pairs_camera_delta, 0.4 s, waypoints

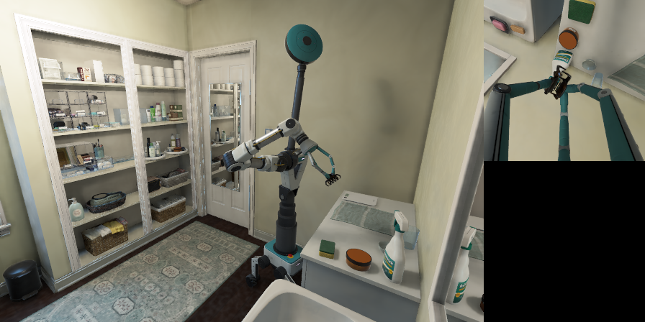R 418 65 1078, 53 79 -32, 68 -17 71, 17, tips 0 -32 199, 6 2 200, -5 3 199. Base. Camera 703, 0 -97 -26

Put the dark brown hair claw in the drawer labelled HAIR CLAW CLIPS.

position x=-5 y=-108 z=-29 rotation rx=-0.3 ry=+2.4 rz=-0.5 grip=-15 thumb thumb_x=+0 thumb_y=+5 thumb_z=+0 index index_x=-2 index_y=-3 index_z=-1 middle middle_x=+2 middle_y=-3 middle_z=-1
